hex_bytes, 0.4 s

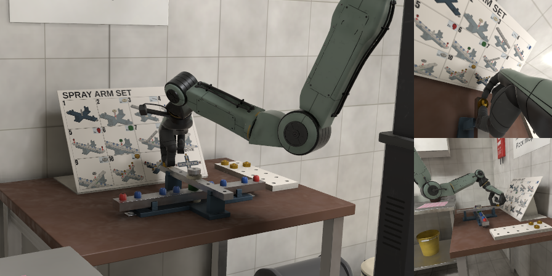R -96 413 1697, -1 100 0, -14 0 99, 8, tips 19 36 129, 26 74 131, 8 53 81, -14 49 72. Base. Camera 487, 1 19 98, 100 -3 0

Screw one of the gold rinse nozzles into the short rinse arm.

8007EF8008037EACF8FFF80580D7F48007F37F480080D7DC80080A7DB800800800
